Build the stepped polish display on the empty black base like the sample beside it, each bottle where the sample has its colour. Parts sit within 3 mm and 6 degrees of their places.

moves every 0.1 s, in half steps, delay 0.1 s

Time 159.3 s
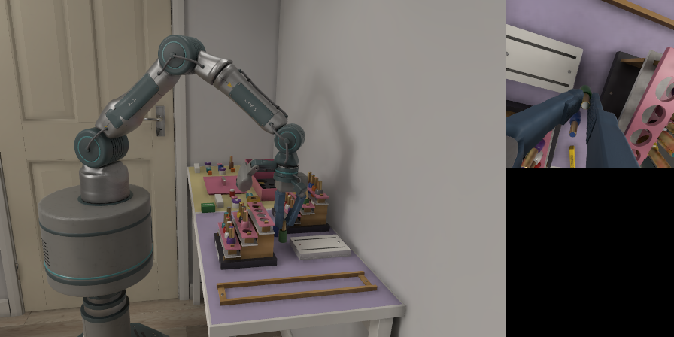C515 R521610507496600499402496478012e447494530

R483392489
R475392482
R460402469
R445420458
R430450445
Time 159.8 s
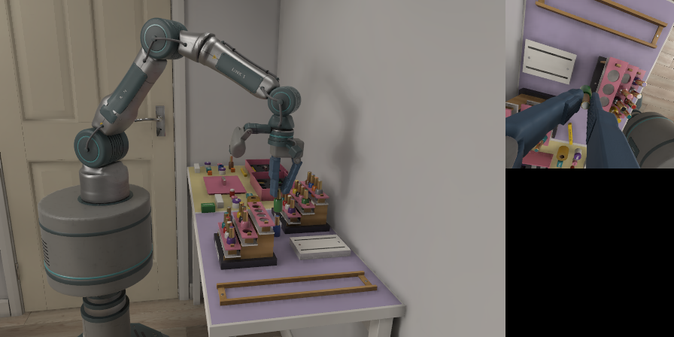C515 R514584502496600500403496478012e435484532

R421480438498500500500
R421512438
R434532449
R457546467
R479548486
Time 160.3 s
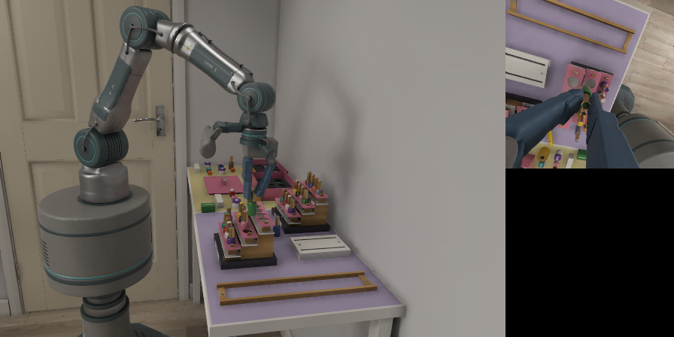C515 R497585488496600499402496478012e424478528

R492538497
R496522500
R498508500
hold
hold
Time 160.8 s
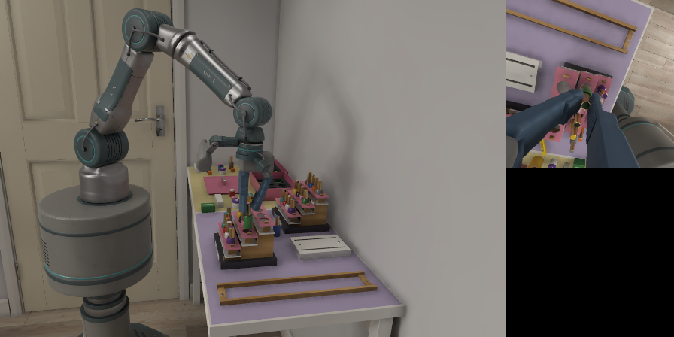C515 R496592487496600499402496478012e425480526

hold
R496500500
R496506500
R496512500
R498516500
R498526500
R498534500
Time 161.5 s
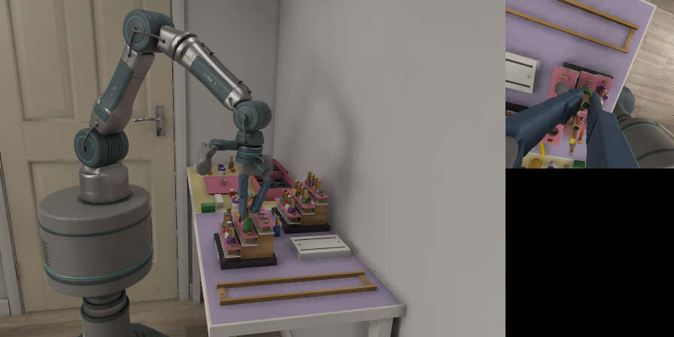C515 R495595487496600499402496478012e426480525

R496526500
hold
hold
hold
R498498500502500500510
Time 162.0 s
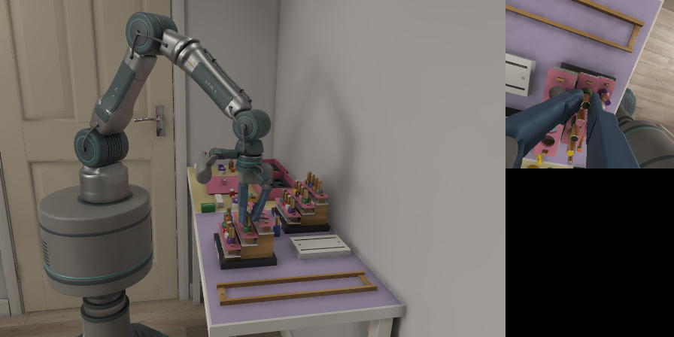C515 R495600486496600499402496478012e428482524

R498498500502500500505
hold
hold
hold
hold
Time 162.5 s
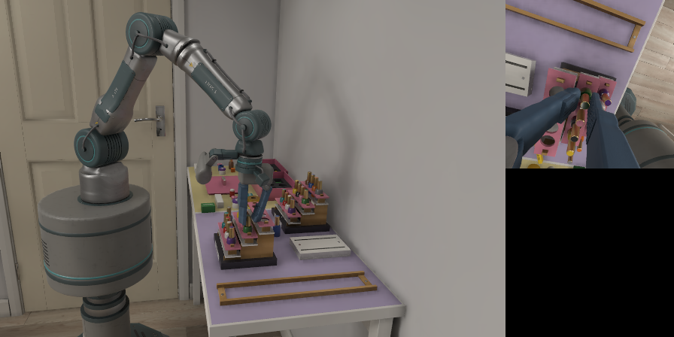C515 R495600486496600500402496478017e428482524

R496480500
R496464500
R496460500
R496470504
R496476520
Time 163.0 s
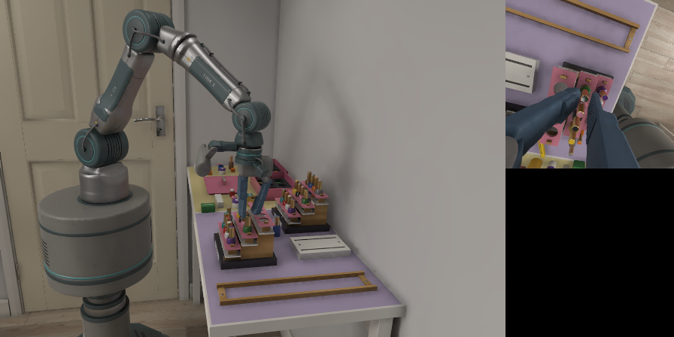C515 R495594486496600500402496478017e426480525

R493474543500500500513
R488480577500498500500
R484490602
R483498616500496500500
R485498616
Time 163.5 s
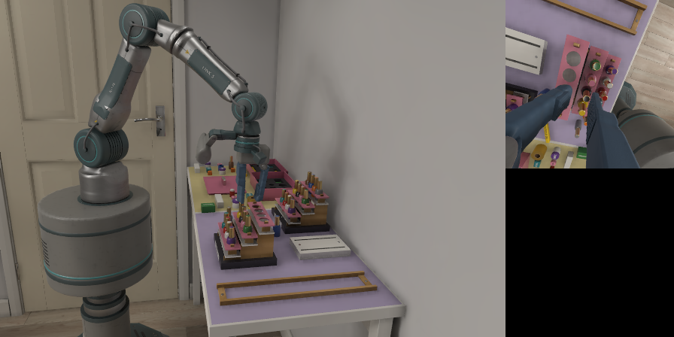C515 R493591503496600499403496477030e421476533

R485498616
R483498616502498500500
R483498618502496500500
R483496618
R485498617502498500500
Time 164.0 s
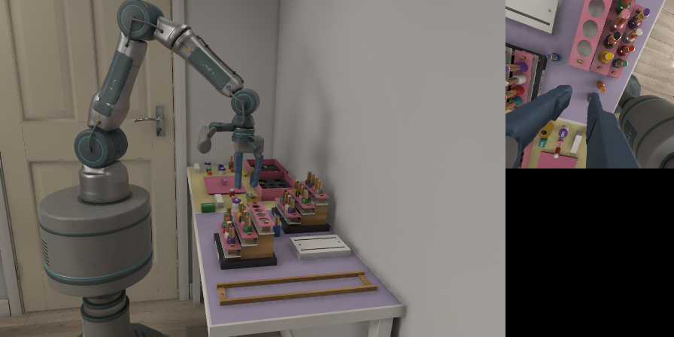C515 R490591533496600498403496475030e416472545

R485498617502498500500
R483498618502496500500
R483496618
R483496618502496500500
R485498617
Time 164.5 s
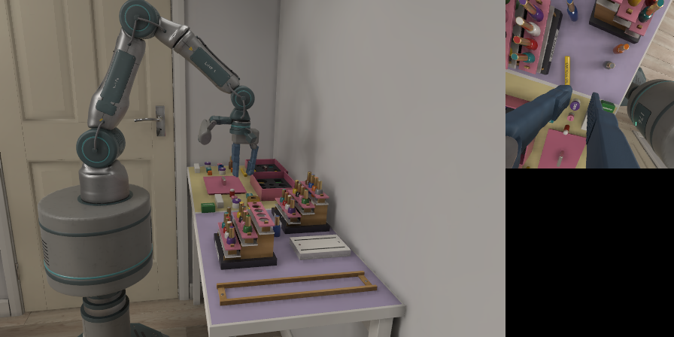C515 R486591563496600498404496473030e412470554

R485498619
R485498619504498500500
R485498617504496500500
R485498617
R485498617502498500500
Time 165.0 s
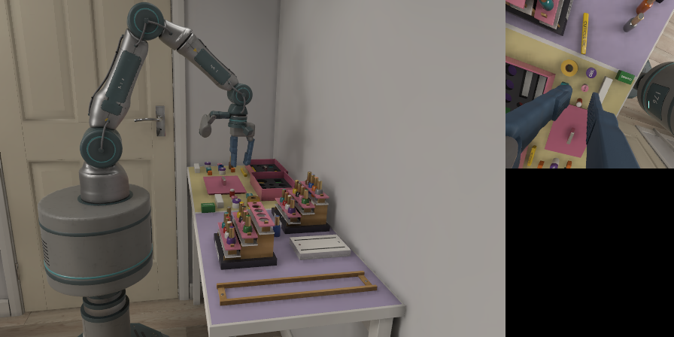C515 R483591593496600498405496470030e412471564

R485496617502496500500
R485498617
R485498617502498502500
R485498617502498502500
R485498617502496500500
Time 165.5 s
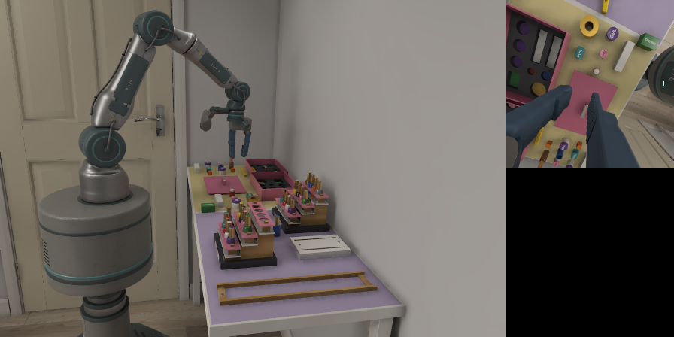C515 R479590623496600498405495468030e415475577

R485498617
R485498617502498500500
R485498617502498500500
R485500616502496500500
R485502616
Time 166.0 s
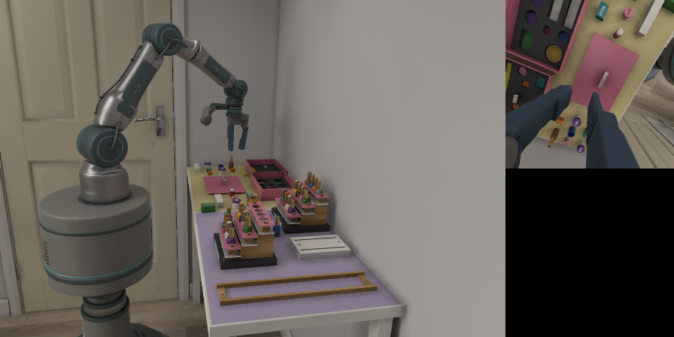C515 R476590653496600497406495466030e418482592

R487504615
R487508613502498500500
R487510613502496500500
R484516612
R486522609504498500500
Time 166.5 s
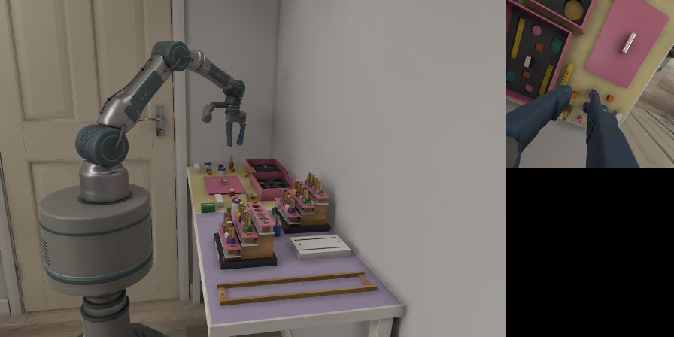C515 R472593683496600497407495463030e421495610

R486532601
R489538591502498500500
R491544569
R495544544
R497534518
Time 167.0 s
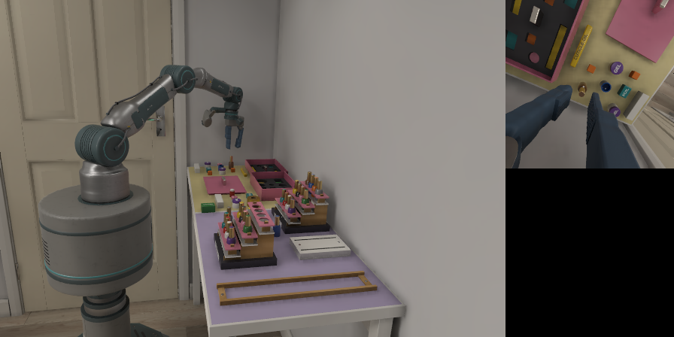C515 R469603706496600497408495462030e423516627

R498522506
R500510500
R500502498
hold
hold
hold
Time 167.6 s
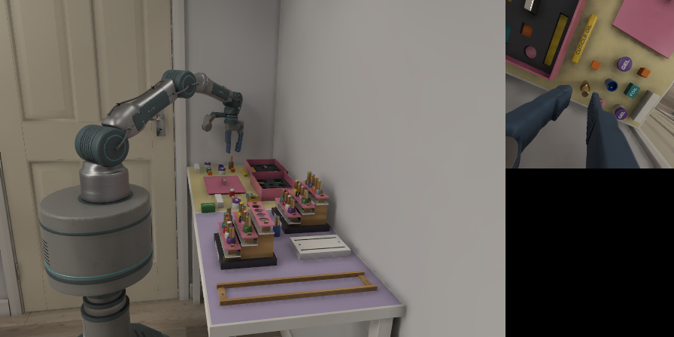C515 R469607708496600498408496462030e424520630

hold
hold
R500496494
R501496492
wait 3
R498512496
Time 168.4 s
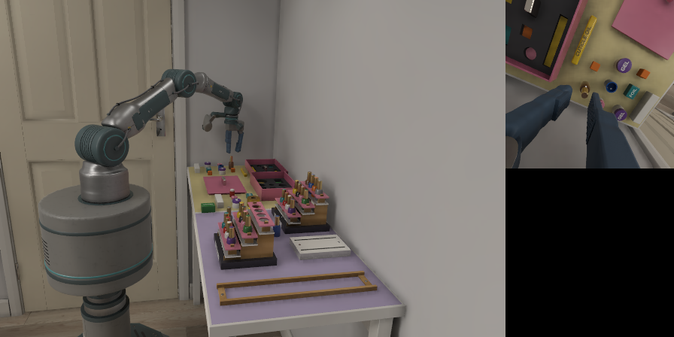C515 R470607707496600498408496462030e424520629

R500528494
R500536494
R502532496
R502522498502498500500
R504512500
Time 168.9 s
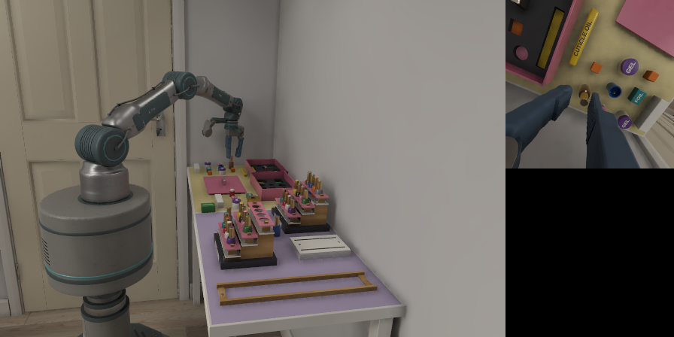C515 R470615707496600498408496462030e424522630

R504502500
hold
hold
R498496496500500500470
hold
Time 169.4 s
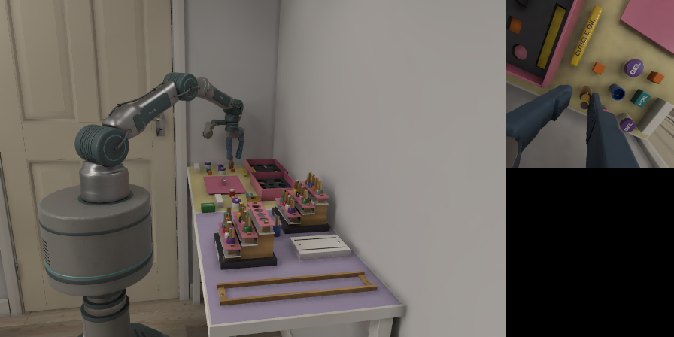C515 R470616707496600499408496461030e425523630

hold
hold
hold
hold
hold
hold
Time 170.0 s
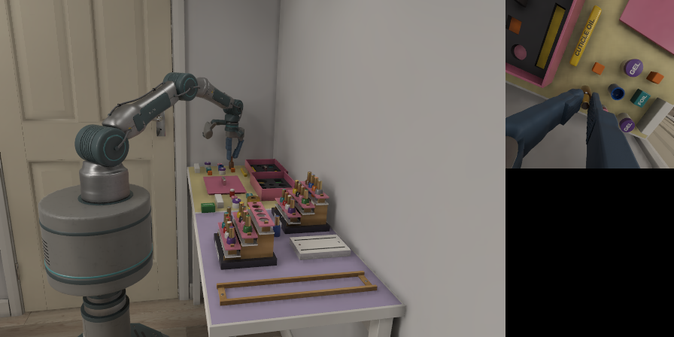C515 R470616707496600499408496461012e425523630

R500490496
R500478496
R500456494500502500500
R501436488
R504416470500502500500
R508406449500502500500
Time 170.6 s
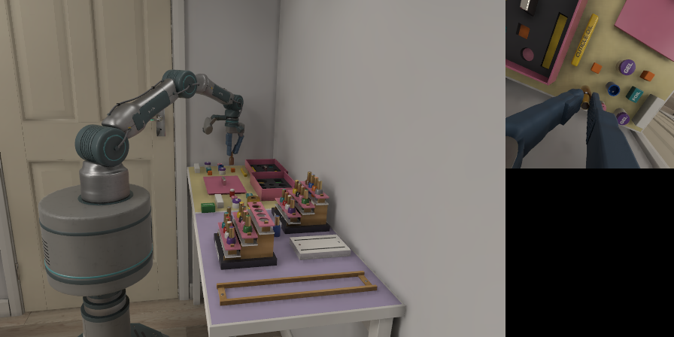C515 R470609707496600499408496462012e424519629

R510408427500504500500
R513422413
R514438401
R516452394498502500500
R518464388498504500500
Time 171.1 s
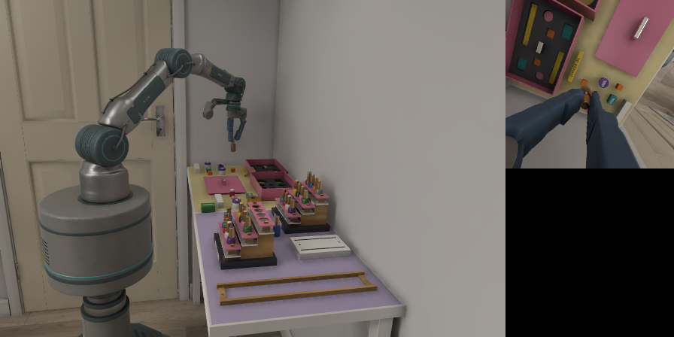C515 R474587686496600500407496464012e421495610

R517470386
R517478384498502500500
R517482384498504500500
R517488384
R519492384
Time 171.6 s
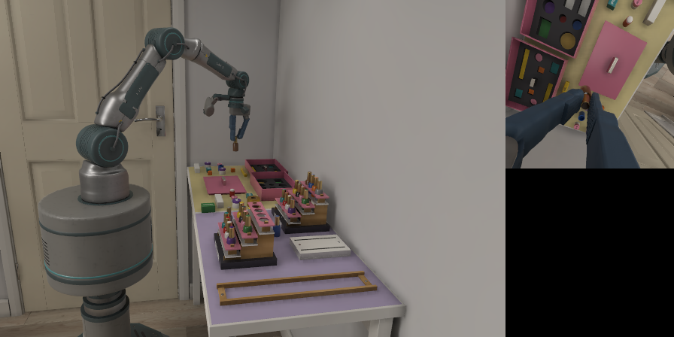C515 R478582660496600499406496467012e419484595

R519496384498502500500
R519496384498504500500
R517498384
R517498384500502500500
R517498384500502500500
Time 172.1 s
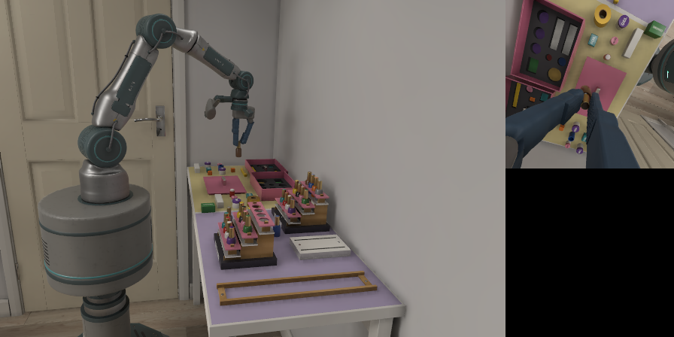C515 R483581631496600499405496469012e416476580

R517496384498504500500
R517498384
R517498384498502500500
R517498384498502500500
R517498386498504498500
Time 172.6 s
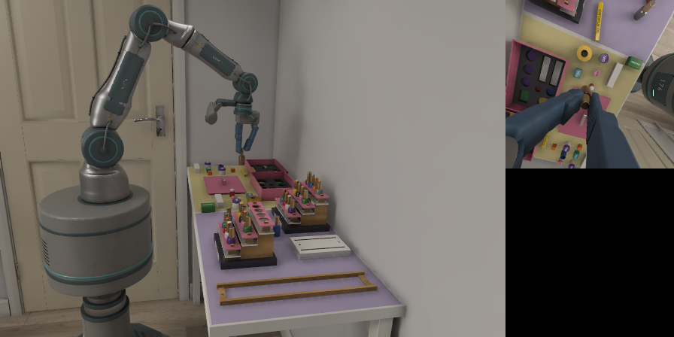C515 R487581601495600500405496471012e413472567

R519498386498504498500
R517498384
R517498384498502500500
R517498386498504500500
R517498386
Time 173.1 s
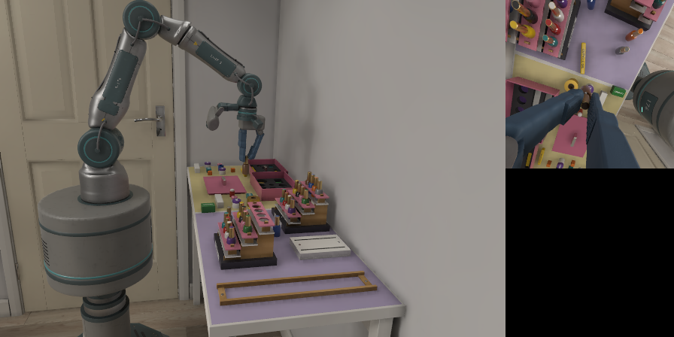C515 R492581569496600501404496473012e413470556

R517498386
R517498384496502500500
R519498386496504500500
R519498386498504498500
R517498386
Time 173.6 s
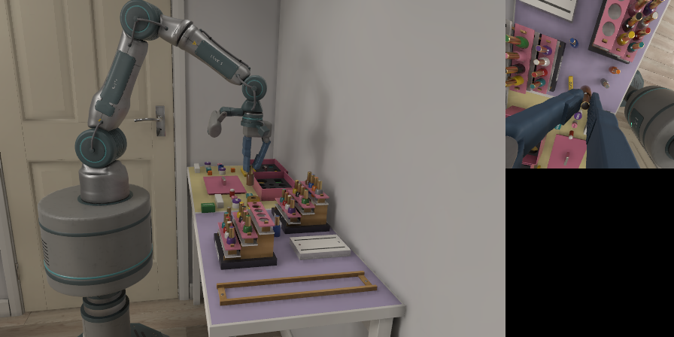C515 R496582542495600500403495476012e416471548

R516498392498502500500
R517498402498502500500
R514504421498502500500
R507510439498502498500
R504516468
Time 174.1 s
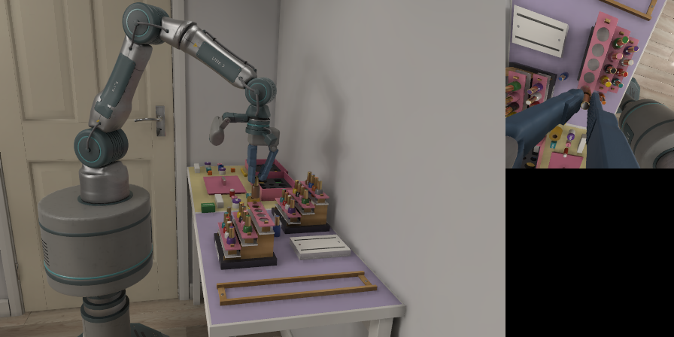C515 R501582516495600501403495477012e421475539

R501514488
hold
R498500500
hold
hold
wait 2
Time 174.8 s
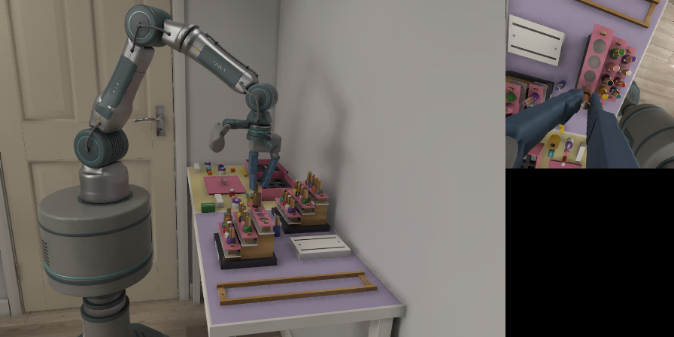C515 R501585512496600500403496478012e423476537

R496498504
hold
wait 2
R496500500
R496502500
R496508500
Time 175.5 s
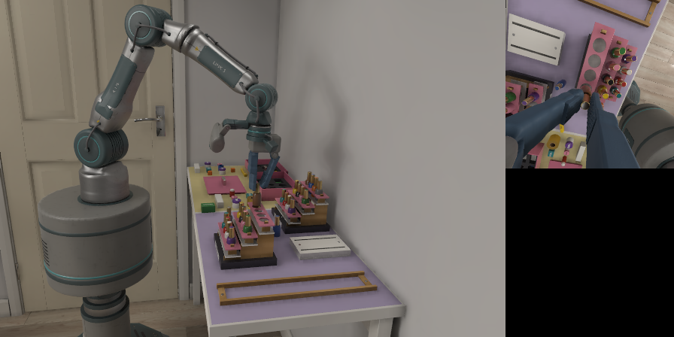C515 R501586512496600500403496478012e423476537

R496514500
R496528500
R498534500
R498524500
R496508500
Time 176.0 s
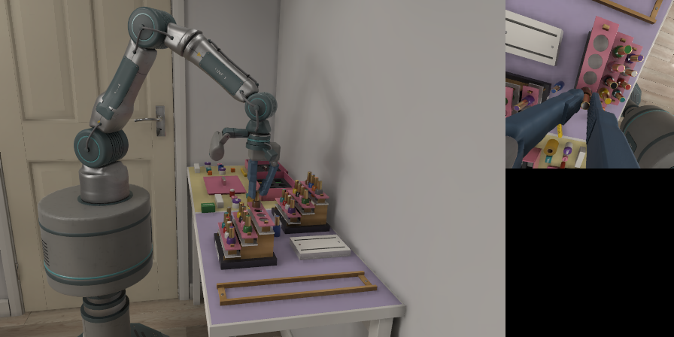C515 R501592512496600500403496478012e426477537

hold
hold
R496502500500502502510
R496502500500502502505
hold
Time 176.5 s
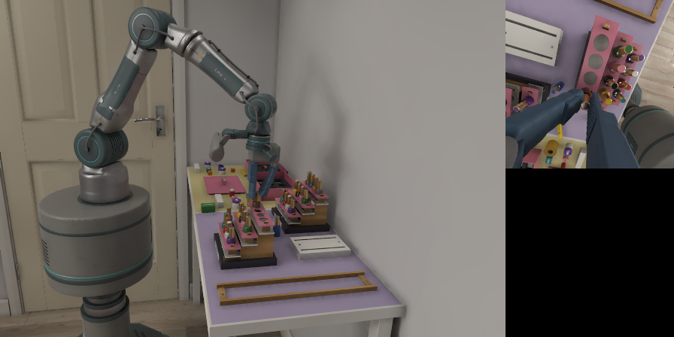C515 R501592512496600500402496479012e426477536

hold
hold
hold
hold
hold
R496482500
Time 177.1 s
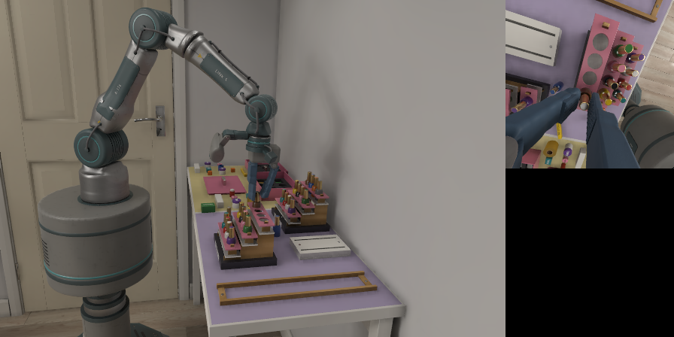C515 R501593512495600500402495479017e426478536

R496466500
R496464500
R498472500
R507474508500506500500
R515472517500512500507
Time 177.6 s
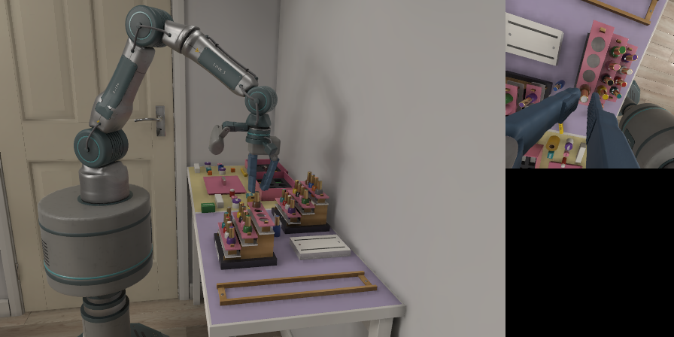C515 R501587512495600500402495479017e424476537

R535484535500520500500
R552502550500528500500
R558536556500530500500
R550560548500528498500
R533576534500522498500
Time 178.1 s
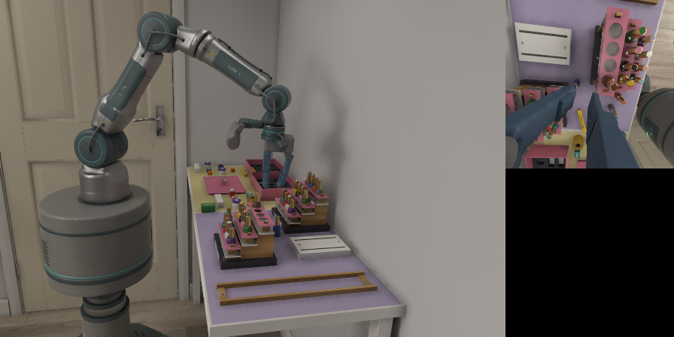C515 R512589523495600500400495500024e431480540

R517576519500516498500
R507568510500510498500
R502554504502508498500
R498534502
R498520500500504500500
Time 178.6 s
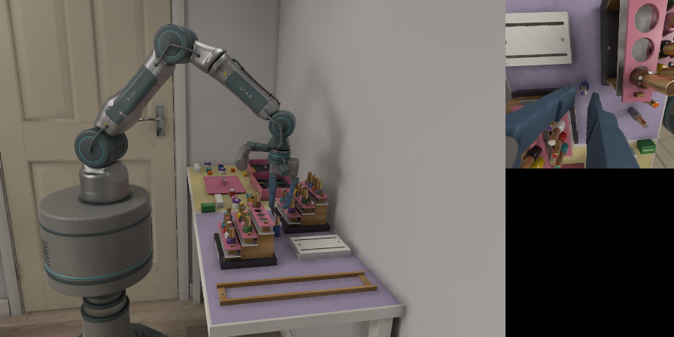C515 R516606526495600501401495512024e441487540

R498508500
hold
hold
hold
hold
R496512500500498498500
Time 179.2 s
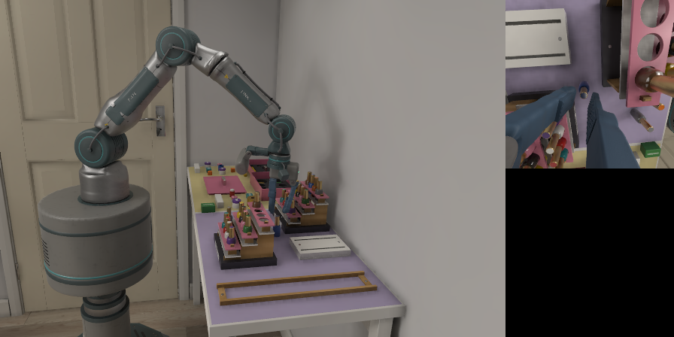C515 R517608526495600501401495513024e443489540

R498526500
R500534500
R502528500
R502520500
R502510500
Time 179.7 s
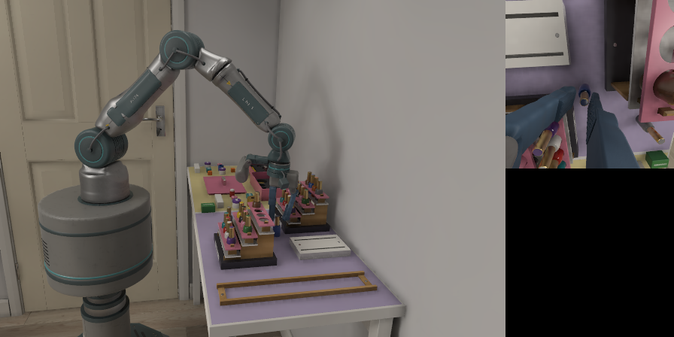C515 R517615526496600501401496513024e445491539

R500502500
hold
R498498500500500500476
hold
hold
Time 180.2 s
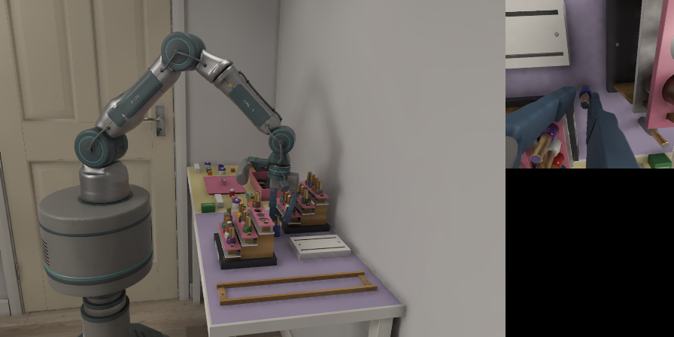C515 R517616526496600501401496513024e447492539

hold
hold
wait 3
R496488500
R496476500
R496454500500494500500
